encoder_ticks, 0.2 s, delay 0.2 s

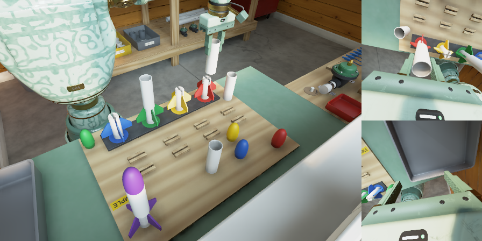R joints 115 51 -101 106 -114 108 -161, 478 -254 249, 0 0 -100, 0 -100 0, 110. L joints 135 101 -111 122 143 -136 81, 318 476 251, -1 0 -100, 15 -99 0, 39. Torso joints 306. Base. Camera 910 68 620, -63 30 -71, 43 90 1
3351,2633,893,3252,747,3272,216,110,3589,3200,782,3430,3679,504,2972,39,306,0,0,2048

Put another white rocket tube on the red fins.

3351,2633,893,3252,747,3271,215,110,3575,3260,745,3475,3594,558,2922,29,306,0,0,2048
